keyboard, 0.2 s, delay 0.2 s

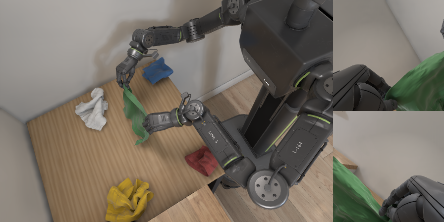R -227 750 541, -15 86 -49, -63 -46 -62, 0, tips 9 48 98, 18 39 103, 1 50 107, -11 40 102, -23 43 92. L -128 751 366, -49 86 13, 87 46 19, 0, tips 14 -37 103, 18 -47 106, 3 -44 104, -11 -40 102, -24 -42 92. Base. Camera 1802, -8 87 48, 100 9 0

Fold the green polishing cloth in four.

R> d40 f58 w24 k1 q5 j1 L> d41 f57 w23 k1 e2 j2
